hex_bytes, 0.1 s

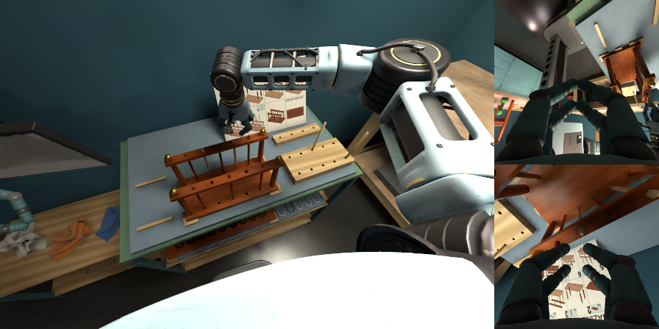R -31 427 426, 3 97 24, -98 -1 17, 17, tips 19 -17 131, 19 17 131, -19 17 131, -19 -17 131. L -448 368 104, 60 79 -14, 24 0 97, 0, tips 19 8 130, 19 -5 131, -19 -7 130, -19 6 130. Base. Head -16 57. Camera 1471, 0 84 55, 100 0 0

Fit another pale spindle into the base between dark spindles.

77C6FB80B81A7F8869D7C800800800800800800800800800800800800800800800800800800FFF800800800800800800800800800800800800800800800800800
